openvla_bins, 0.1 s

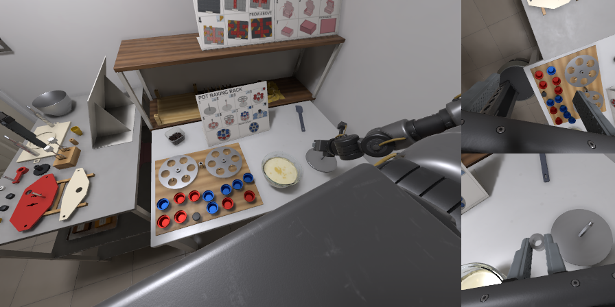R 417 -40 753, 3 -9 100, 100 5 -3, 19. L -449 22 316, 0 58 81, 31 -77 55, 110. Base. Head -26 54. Camera 1512, 0 -58 -81

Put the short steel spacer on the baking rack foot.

149 127 132 128 137 140 0 128 128 128 128 128 128 255 128 128 128 128 128
